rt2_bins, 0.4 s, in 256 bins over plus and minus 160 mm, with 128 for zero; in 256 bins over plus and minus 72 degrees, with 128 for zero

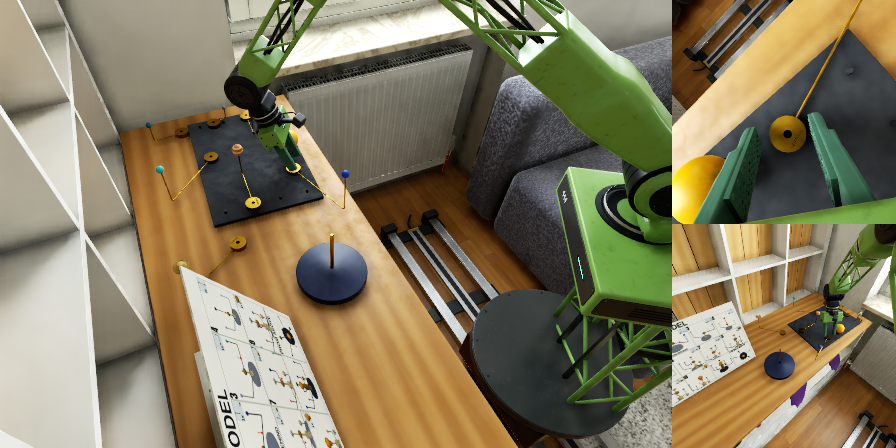R 839 -112 44, -38 -4 -93, -9 100 -1, 46. Base. Camera 573 723 786, 12 -65 -75, -98 -19 1

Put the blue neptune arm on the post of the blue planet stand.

0 128 129 109 128 128 128 143 128 128 128
